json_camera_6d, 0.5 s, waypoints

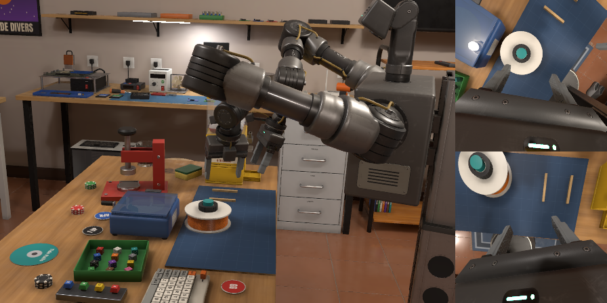R 98 41 1570, -37 89 25, -20 -34 92, 80. L -13 63 1396, -11 80 59, 97 -4 24, 80. Camera 643, 3 -96 -29
{"right": {"position": [0.098, 0.041, 1.570], "rotation": [-0.907, -0.289, -0.306, -0.202, -0.340, 0.919], "gripper": 0.080}, "left": {"position": [-0.013, 0.063, 1.396], "rotation": [-0.221, -0.596, 0.772, 0.969, -0.044, 0.244], "gripper": 0.080}}

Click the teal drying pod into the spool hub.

{"done": true}
